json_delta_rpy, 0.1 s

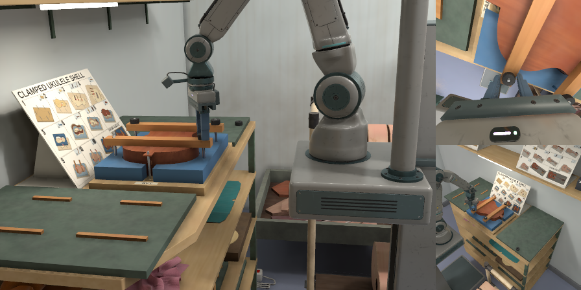R 410 23 1008, 0 0 -100, 46 -89 0, 37. Base. Camera 104 1244 1346, 20 -94 -28, -98 -20 -4

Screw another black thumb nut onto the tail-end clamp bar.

{"arm": {"position": {"x": 0.1, "y": 0.0, "z": 0.4}, "rotation": {"roll": 0.0, "pitch": 0.0, "yaw": -0.4}}}
